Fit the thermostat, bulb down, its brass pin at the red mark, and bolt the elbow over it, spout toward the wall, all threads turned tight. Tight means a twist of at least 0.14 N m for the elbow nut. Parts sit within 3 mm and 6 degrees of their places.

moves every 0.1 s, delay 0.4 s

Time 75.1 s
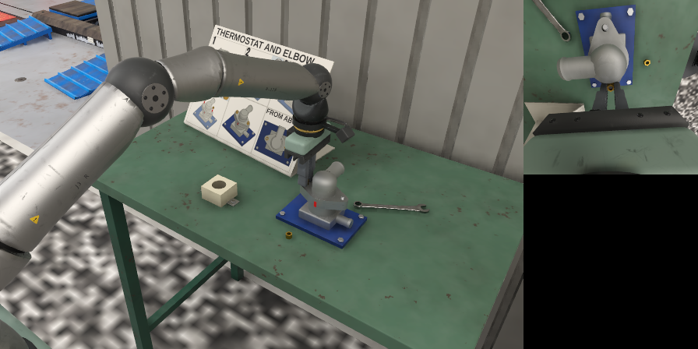C535 R523656463500600500440500420012e454576408

hold
hold
hold
hold
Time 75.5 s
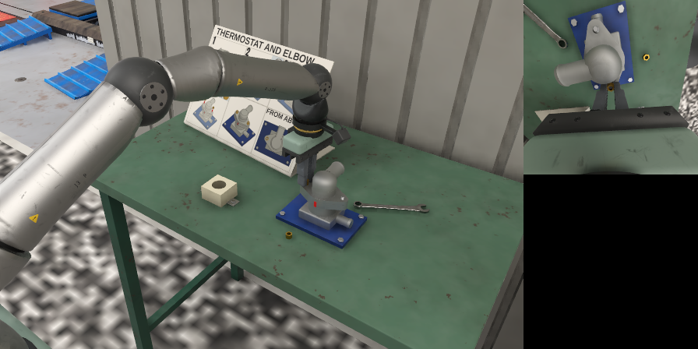C535 R523656463500600500430500429012e454576408

R500501500
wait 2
R500501500500501500510
R500500500500501500506
hold
R500500500
hold
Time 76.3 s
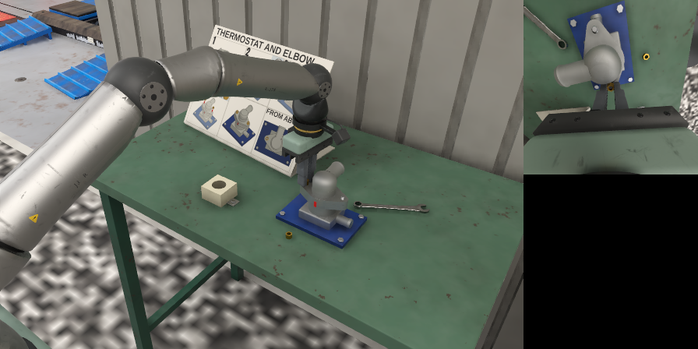C535 R523656463500600500429500430012e454576408

hold
R500489500
R500478499500499500500
R497469494500492500500
R495469489500483500500
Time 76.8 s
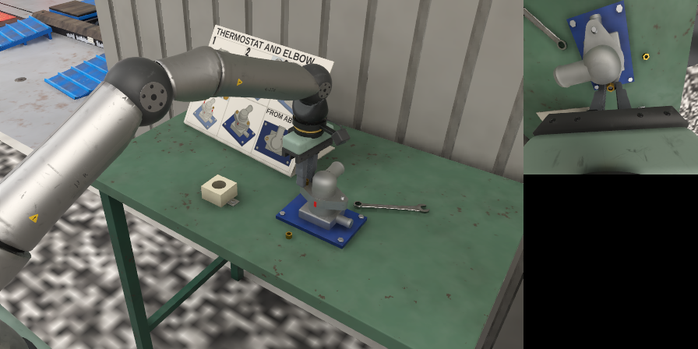C535 R523656463500600500428500430018e454576409

R492481482500474500500
R490498477499469500500
R490509477499467500500
R490514479500466500508
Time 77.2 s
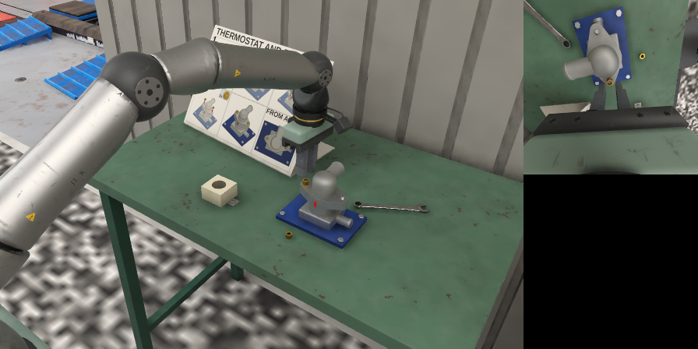C535 R522648462500600500432500427018e452573407

R492517481500465501500
R492519482500465501500
R493522484500467500500
R493524485500469500500
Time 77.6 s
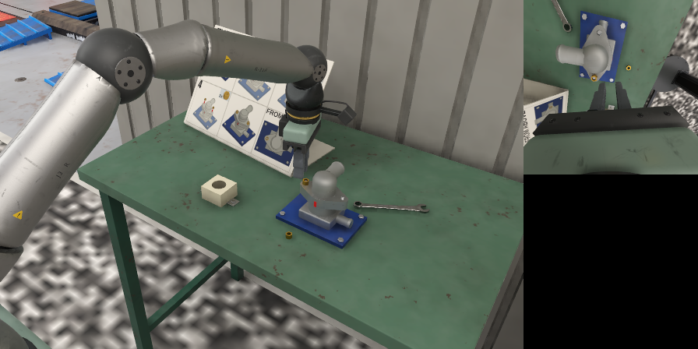C535 R518645453500600500471500404018e449562400

R495526489500474500500
R497526492500481500500
R498523496500490500500
R500518498
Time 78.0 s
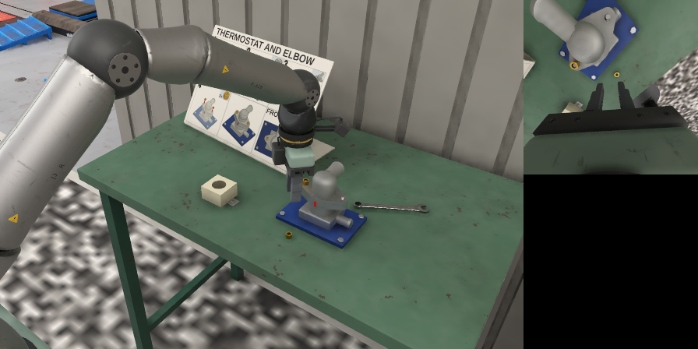C535 R515653445500600500523500403026e450558393

R500509500
hold
hold
R500500500
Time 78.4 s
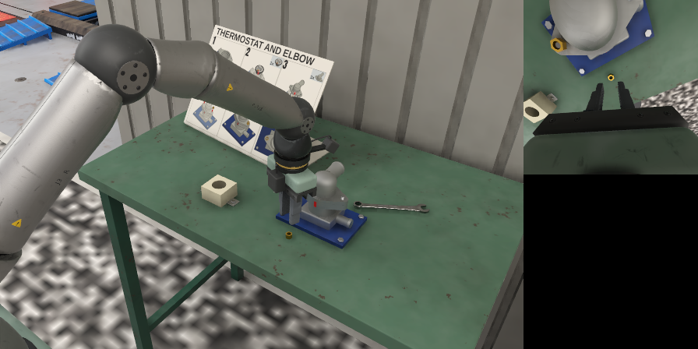C535 R513663441500600500550500413026e453560392

R500501500500499500500
R500507500499496500500
R500513500499494500500
R500517500500494500500
R500517499500495500500
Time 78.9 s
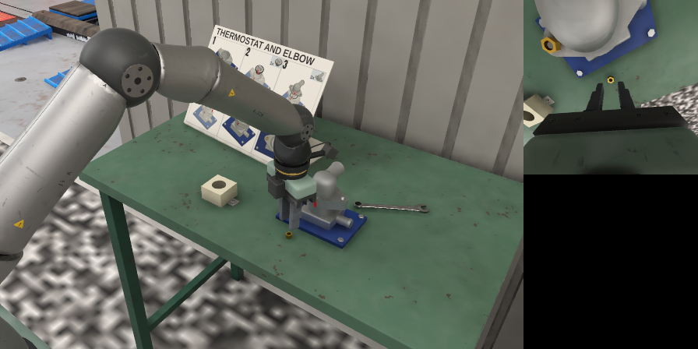C535 R513667441500600500550500414026e454561392

R500514500
R500510501
R500505500
hold
